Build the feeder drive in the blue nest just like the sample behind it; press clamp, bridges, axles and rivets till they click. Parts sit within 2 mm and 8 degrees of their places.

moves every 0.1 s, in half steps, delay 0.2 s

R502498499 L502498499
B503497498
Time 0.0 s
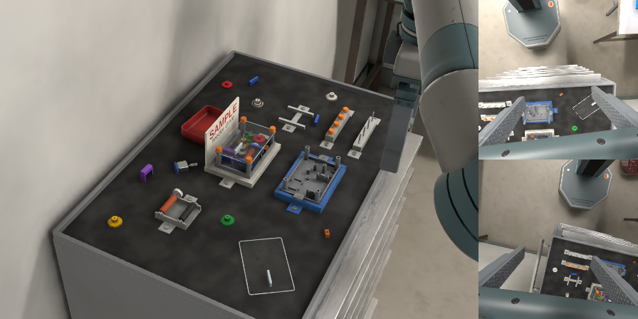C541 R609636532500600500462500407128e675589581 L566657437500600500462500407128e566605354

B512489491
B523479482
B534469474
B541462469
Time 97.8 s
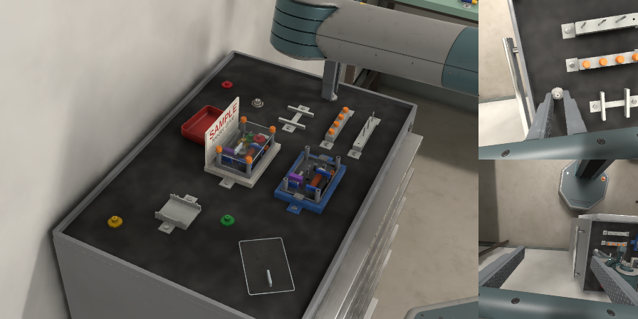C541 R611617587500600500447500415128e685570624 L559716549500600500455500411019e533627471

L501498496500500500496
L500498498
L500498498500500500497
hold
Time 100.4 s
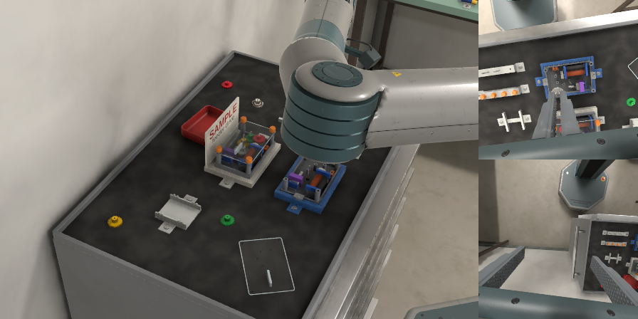C541 R611616587500600500447500415128e685570624 L541697482500600501455501411008e534619397

L501524496
L502512499
hold
hold
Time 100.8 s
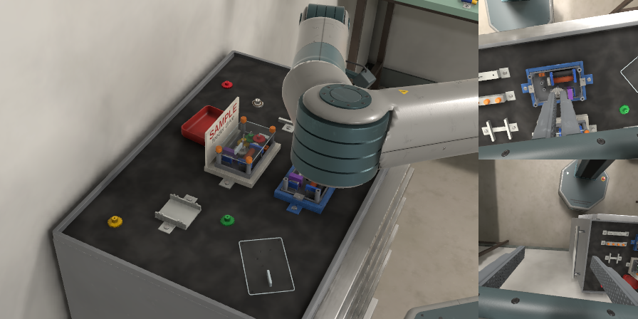C541 R611617587500600500447500415128e685570624 L540702479500600500455500411008e535621395

hold
hold
hold
hold
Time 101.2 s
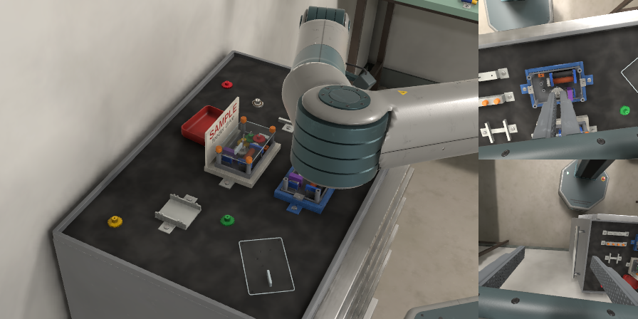C541 R611617587500600500447500415128e685570624 L540703479500600500455500411008e535621395

L503498503
hold
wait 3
L502500500
L500502498
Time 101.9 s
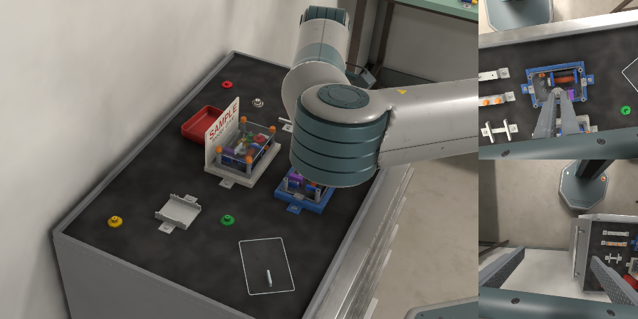C541 R611617587500600500447500415128e685570624 L540703479500600500455500411008e535621396

L500504498
L500506498
L502508499
L502508500
L502508500
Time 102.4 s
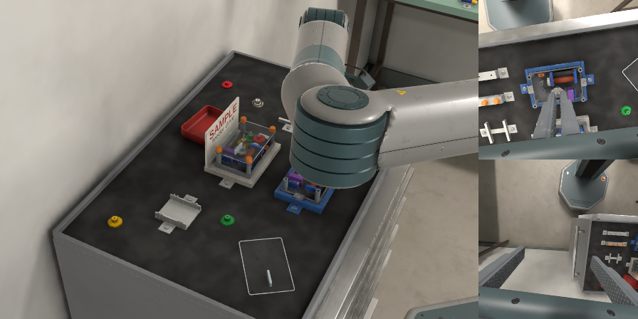C541 R611617587500600500447500415128e685570624 L540704479500600500455500411008e535622395

L502506500
hold
hold
hold
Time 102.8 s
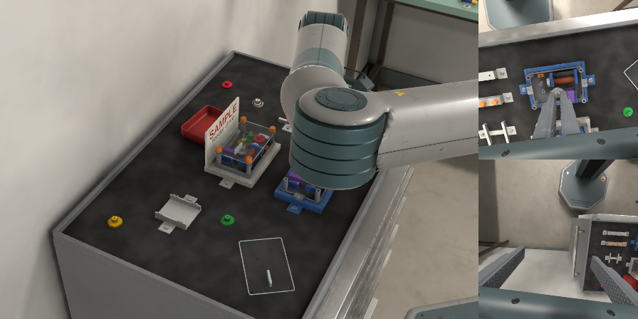C541 R611617587500600500447500415128e685570624 L540705479500600500455500411008e535622396

L502512499
L502524499
L502534499
L502532500500500500505
L502522499
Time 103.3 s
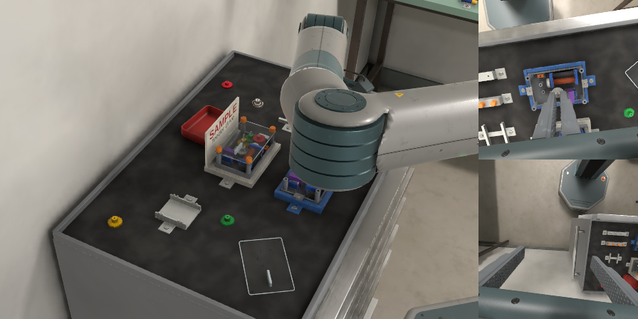C541 R611617587500600500447500415128e685570624 L540708479500600500455500411008e534624396

L502512500
hold
hold
L502498499
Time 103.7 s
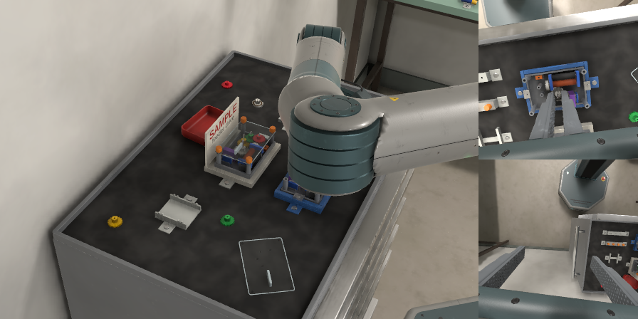C541 R611617587500600500447500415128e685570624 L540711479500600500454500411013e534626396

hold
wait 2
L502474500
L505450503
L517418514e499458514
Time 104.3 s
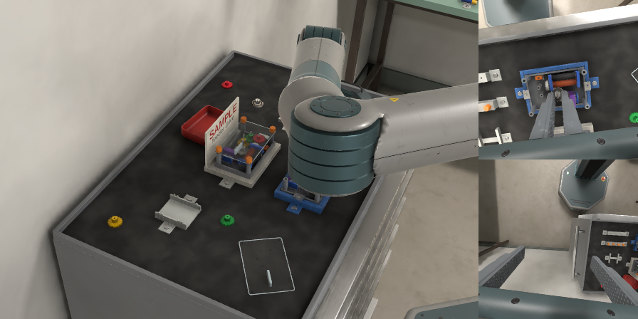C541 R611617587500600500447500415128e685570624 L540711479500600500455500411013e534626396

L534404531e494444534
L563420563
L589450590
L607478610
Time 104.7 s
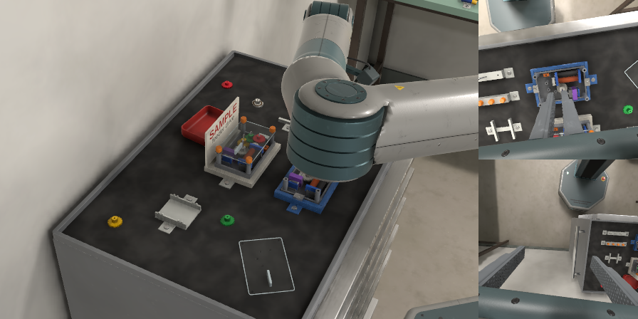C541 R611616587500600500447500415128e685570624 L544698483500600500455500411013e533618400

L615494619e471480668
L612504614e481486670
L604514604502500500500e489494656
L579530575
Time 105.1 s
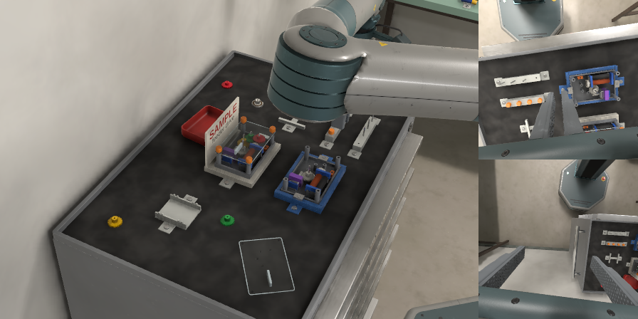C541 R611617587500600500447500415128e685570624 L561696501500600499455499411013e529614425

L551546545
L524550520
L509544506
L502526500
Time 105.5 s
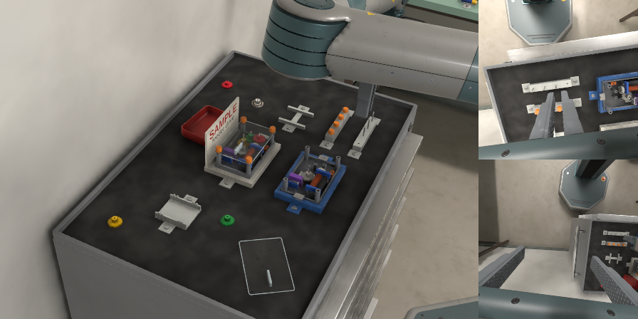C541 R611617587500600500447500415128e685570624 L571702512499600499455499411013e528617441

hold
hold
hold
hold
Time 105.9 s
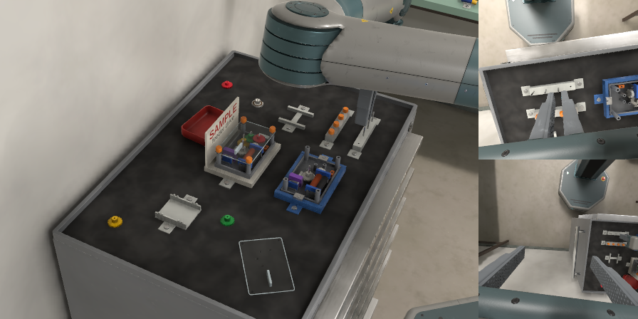C541 R611617587500600500447500415128e685570624 L571705512500600500455500411013e527619442

hold
L501500496
L499500496
hold
L501498496
hold
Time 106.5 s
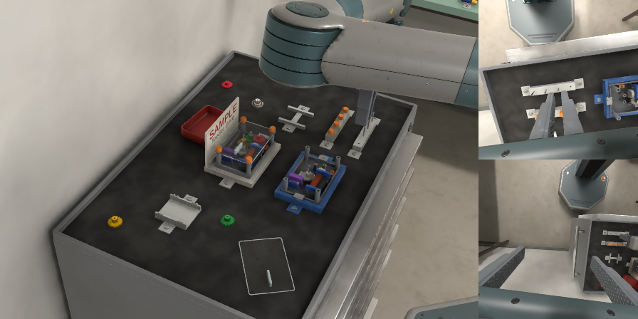C541 R611617587500600500447500415128e685570624 L571705512500600500455500411013e527619441

hold
L500506498
L500514498
L500522498
L502524499
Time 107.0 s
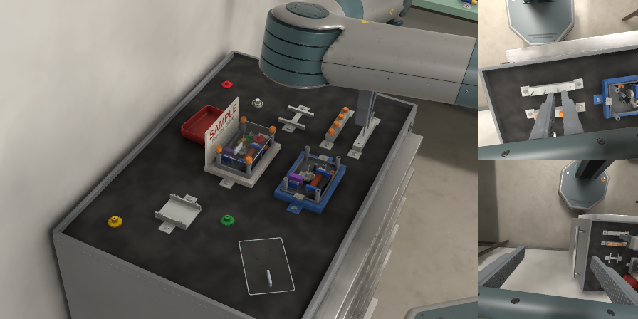C541 R611617587500600500447500415128e685570624 L571706511500600500455500411013e527620441

L502520499
L502514499
hold
hold
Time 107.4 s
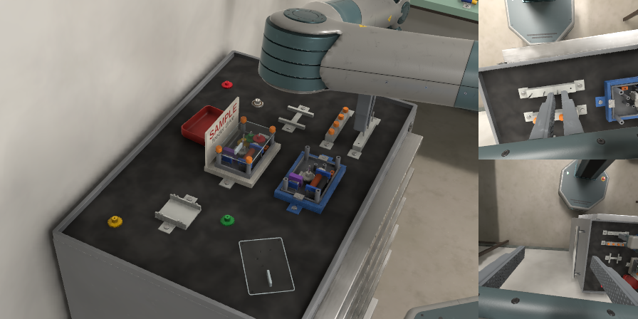C541 R611617587500600500447500415128e685570624 L571710511500600500455500411013e527623442

hold
L500498498500502500487
hold
hold
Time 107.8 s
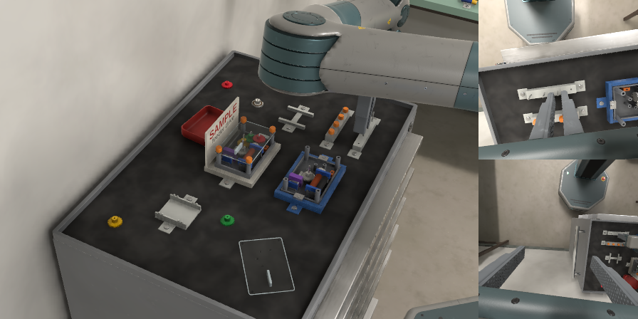C541 R611617587500600500447500415128e685570624 L571710511500600500455500411011e527623442

hold
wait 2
L502474499
L501446496e502462490
L494410492500502500500e507438481
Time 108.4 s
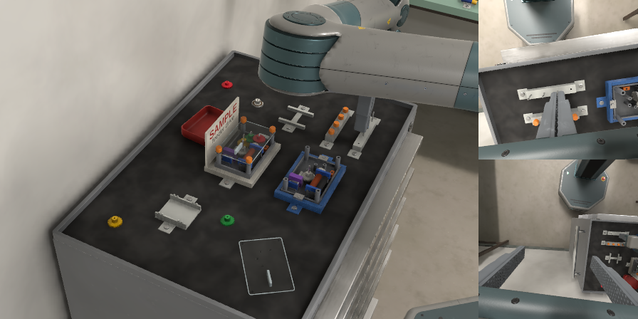C541 R611617587500600500447500415128e685570624 L571710511500600500454500411001e527623442

L482390479500506500500e508428457
L452404451500516500500e508450416
L419434420500528500500e509476370
L391470397500536500500e513504345
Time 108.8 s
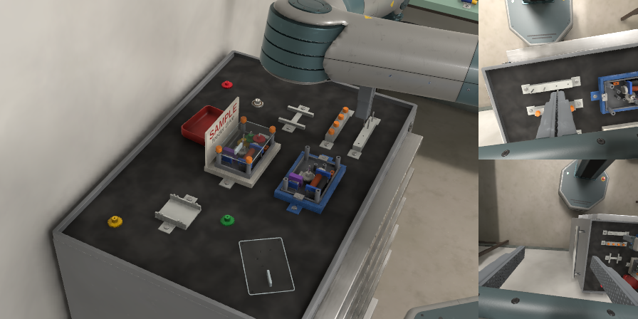C541 R611617587500600500447500415128e685570624 L569697510500600500452500412001e528612435

L378490386500540500500e520520340
L383512389500538500500e525532356
L396532403498534500500
L430552432498524501500
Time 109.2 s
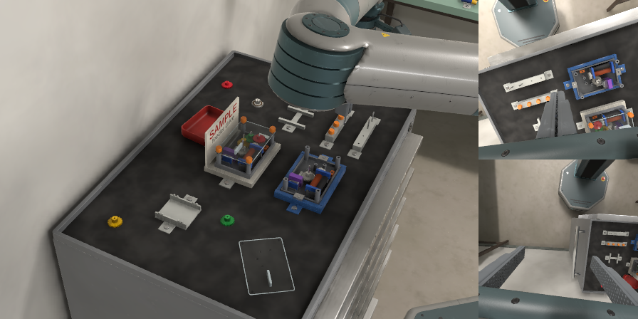C541 R611617587500600500447500415128e685570624 L552691495500600501436501423001e531614410

L462564462498514501500
L487560486
L497548497
L502528500
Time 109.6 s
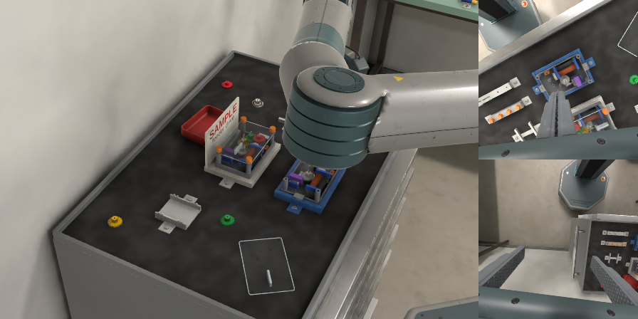C541 R611616587500600500447500415128e685570624 L541699484501600500427501432001e533621400

L502512499
hold
hold
hold
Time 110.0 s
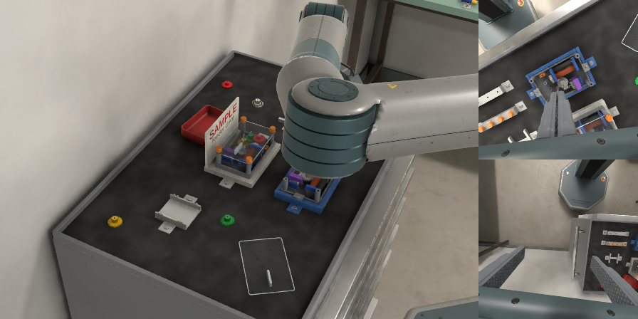C541 R611617587500600500447500415128e685570624 L541704484500600500427500432001e533623400

hold
hold
L502498500
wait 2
L502500500
hold
L502504500
L502506500
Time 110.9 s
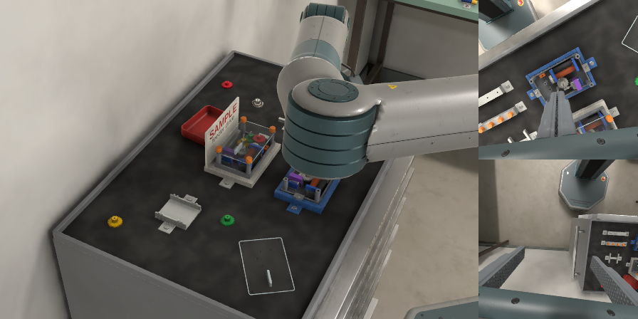C541 R611617587500600500447500415128e685570624 L541704484500600500427500432001e533623401

L502508500
L502508500
L502508499
L502506499
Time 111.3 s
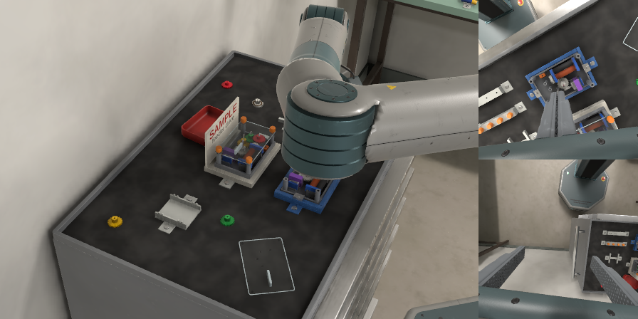C541 R611617587500600500447500415128e685570624 L541705484500600500427500432001e533623401

L502504499
hold
hold
hold
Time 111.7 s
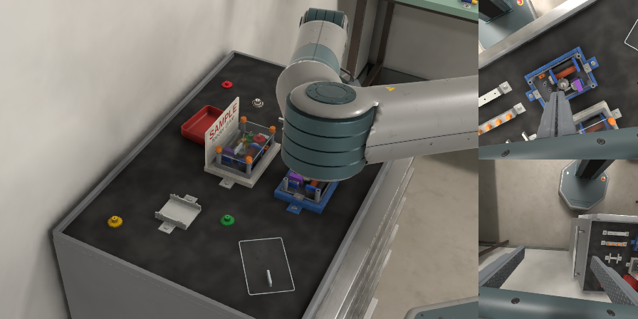C541 R611617587500600500447500415128e685570624 L541707484500600500427500432001e533624401

L502508500
L502516500
L502524500
L502522499
L502518499
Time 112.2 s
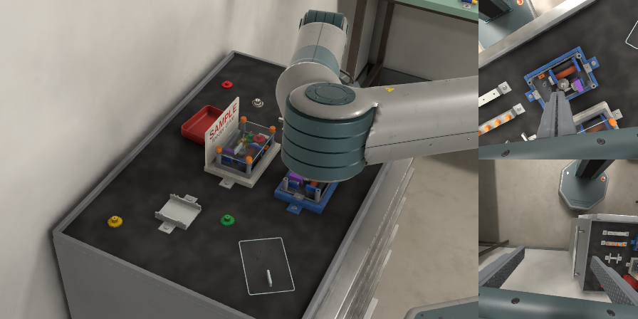C541 R611617587500600500447500415128e685570624 L541708484500600500427500432001e532625401

hold
hold
hold
hold
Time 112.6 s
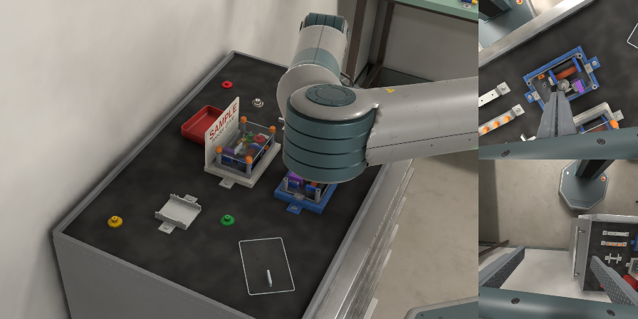C541 R611617587500600500447500415128e685570624 L541709484500600500427499432002e532625401

hold
L502510499e499498504
L502504499
L502498499
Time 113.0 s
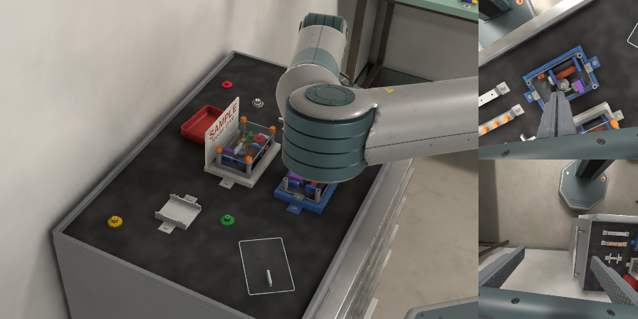C541 R611617587500600500447500415128e685570624 L540709484500600500427500432001e532625401

L502494499
hold
hold
hold
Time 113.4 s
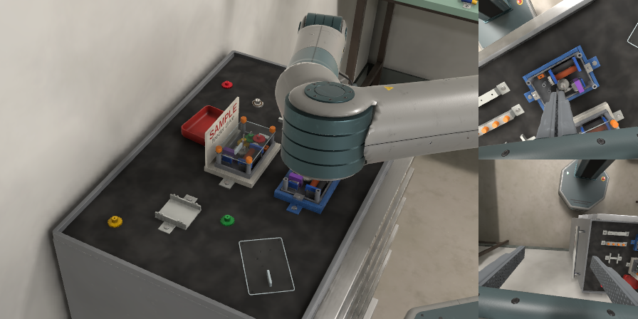C541 R610617587500600500447500415128e685570624 L540709484500600500427500432002e532624401

L504494499500500500511
hold
hold
hold
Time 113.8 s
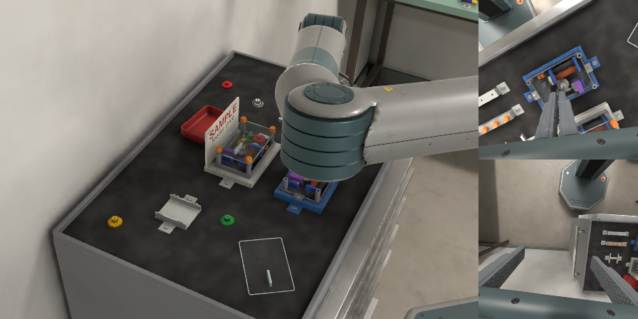C541 R611616587500600500447500415128e685570624 L541708484500600500427500432013e532624401

L500486498
L500462498
L478442490500492500506
L444436478500478500500
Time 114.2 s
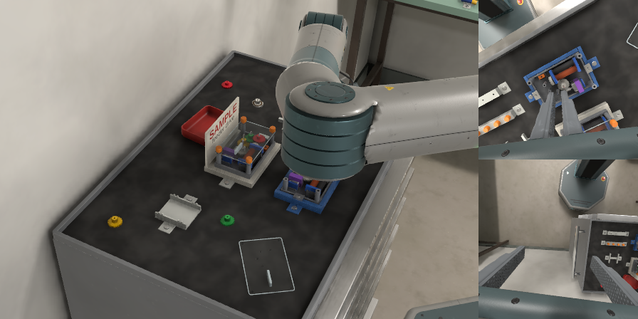C541 R611617587500600500447500415128e685570624 L540707484500600500427500432013e533623401

L400448461500462500500
L369468447500450500500e517494457
L348486438500444500500e515498465
L339494436500440502500
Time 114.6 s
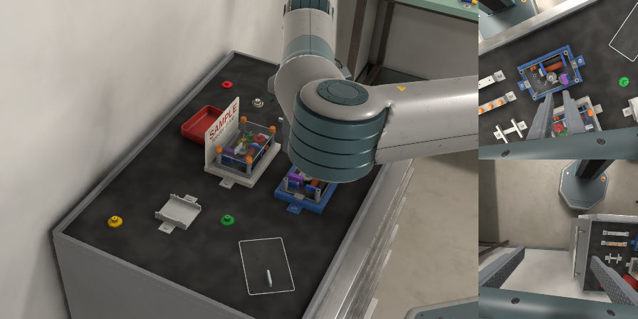C541 R611616587500600500447500415128e685570624 L528698479500600500439500421019e535621395

L337498435500440502500
L336496437500440502500
L337498435500440502500
L337498435499438504500
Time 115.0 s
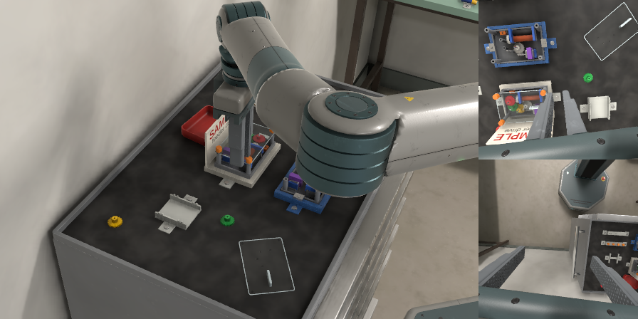C541 R611617587500600500447500415128e685570624 L502698469501600500468501405019e536621392

L337500435499438504500e480506547
L336500437499438504500e473502568
L344504439499442504500
L357516446499446504500
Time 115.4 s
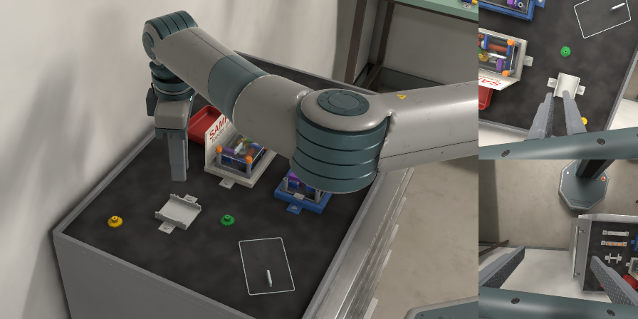C541 R611616587500600500447500415128e685570624 L475698459501600501501501400019e534622397

L381532455497456503500
L421550470497470503500
L457560483497482503500
L483556494
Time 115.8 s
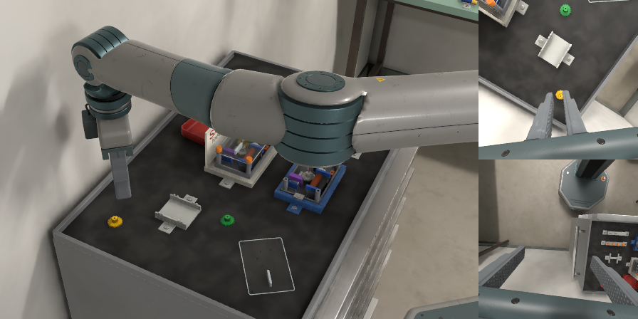C541 R610617587500600500447500415128e685570624 L455702451502600501527500404019e530626411

L496542499
L500524500
L502510500
hold
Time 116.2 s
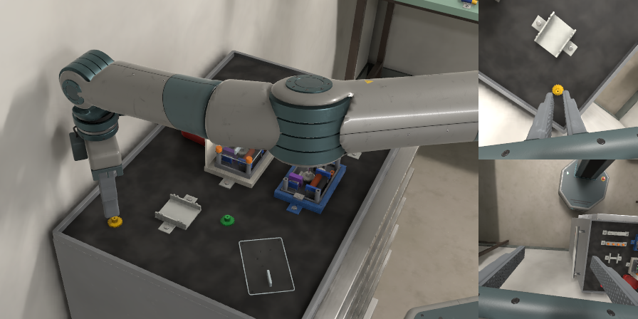C541 R611616587500600500447500415128e685570624 L452710450501600500531500405019e529630413

hold
hold
hold
hold
L504496499
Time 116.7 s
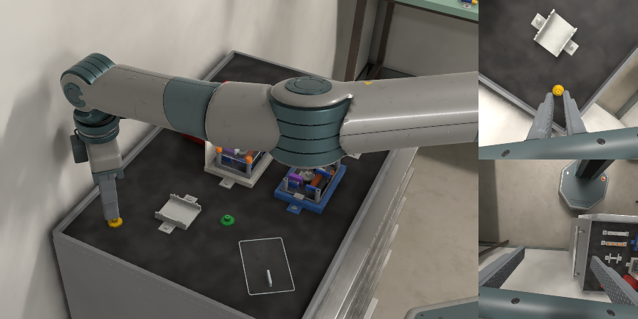C541 R611617587500600500447500415128e685570624 L452710450500600500531500405019e529631414

hold
L506496499
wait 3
L502508500
L500518500
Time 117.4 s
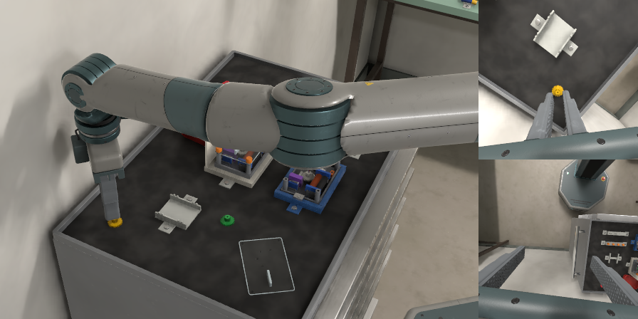C541 R611617587500600500447500415128e685570624 L452710450500600500531500405019e529630413

L500526500
L500526500
L502518500
L504510501
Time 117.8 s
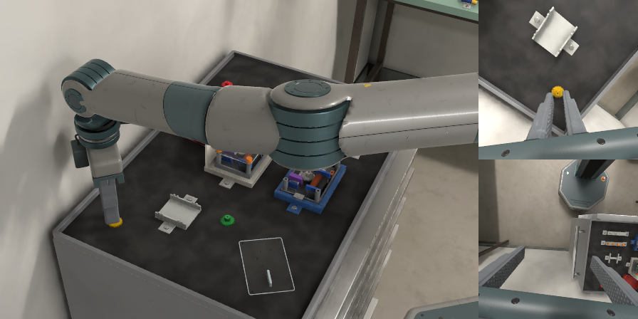C541 R611617587500600500447500415128e685570624 L452714450500600500531500405019e529632414

L504504499
L504500499
hold
L504498501500500500496
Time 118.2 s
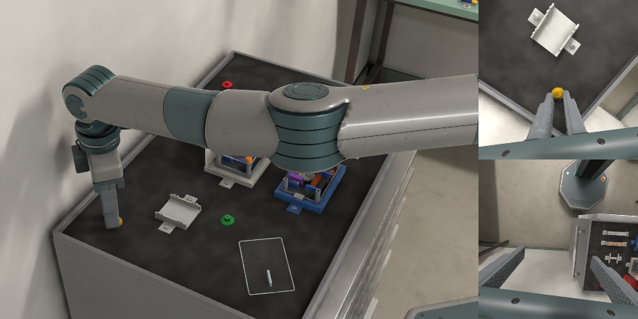C541 R611617587500600500447500415128e685570624 L452716450500600500531500405019e529633414

hold
hold
L504496499500500500496
hold
L502496499500500500497
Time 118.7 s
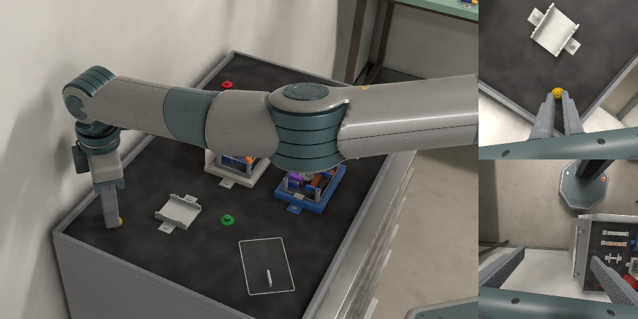C541 R611617587500600500447500415128e685570624 L452716450500600500531500405011e529633414

hold
hold
hold
L504496501500500502497
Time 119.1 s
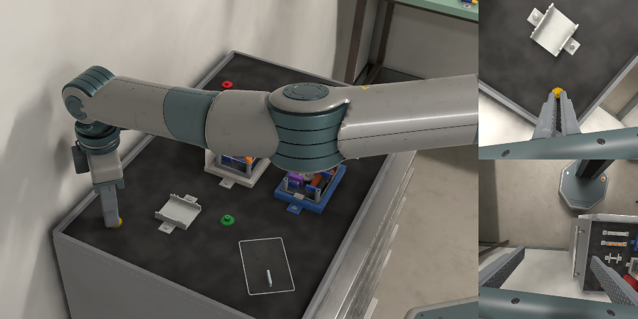C541 R611617587500600500447500415128e685570624 L452716450500600500531500405009e529633415

hold
hold
hold
hold
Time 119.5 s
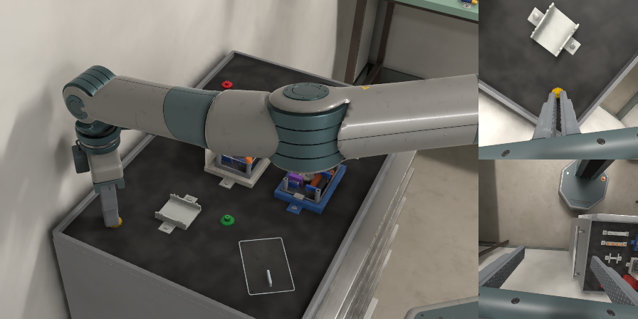C541 R611617587500600500447500415128e685570624 L452716450500600500531500405008e529633414

L504476501
L506450501
L512412503502504500500
L525390506502510500500
L557400518500522500500
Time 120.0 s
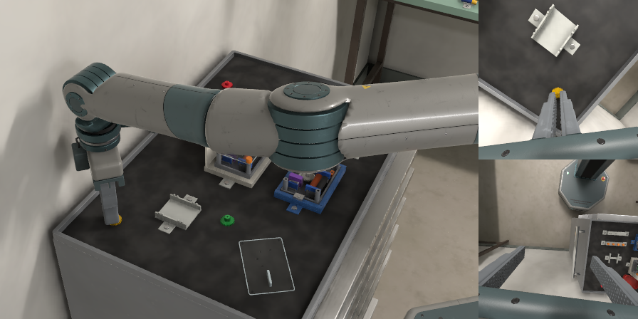C541 R610617587500600500447500415128e685570624 L452712450500600500531500405008e529630413

L591424532500534500500
L621456544498546500500e523468431
L642478551500554498500e522478435
L653492556500558498500
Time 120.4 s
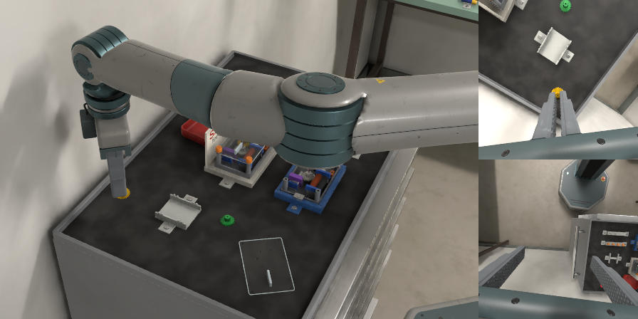C541 R611617587500600500447500415128e685570624 L461697453499600500519500402008e532623402

L659498557500560498500
L661498558500562498500
L662498560500562498500
L662498560501562496500e504494493
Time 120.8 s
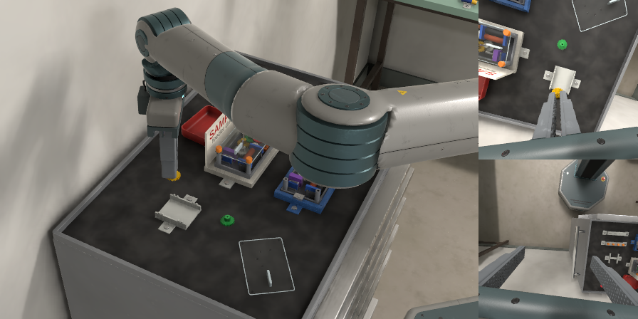C541 R611617587500600500447500415128e685570624 L484696462498600500487500401008e536621392

L660500560499562496500
L661500558499562496500
L661500558499562498500
L657500557500560498500
